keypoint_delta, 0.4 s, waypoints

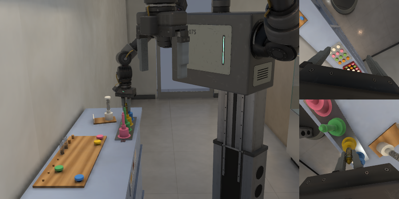R -148 553 1732, 0 100 0, -93 0 37, 19. L 23 132 693, 0 100 0, 66 0 -75, 110. Base. Camera 657, -1 28 96, 100 3 0

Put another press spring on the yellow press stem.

R500501500513499495485499507 L500500500 B500500500
